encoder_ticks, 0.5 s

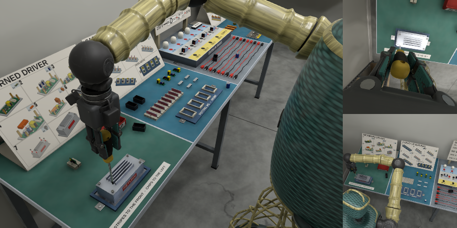R joints 105 -1 85 96 -75 -83 -76, 566 303 238, 0 1 -100, -16 -99 -1, 31. Torso joints 636. Base. Camera 197 647 726, 37 -69 -62, -87 -49 3
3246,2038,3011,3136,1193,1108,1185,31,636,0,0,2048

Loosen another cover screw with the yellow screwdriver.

3301,2080,2956,3187,1238,1161,1839,25,637,0,0,2048
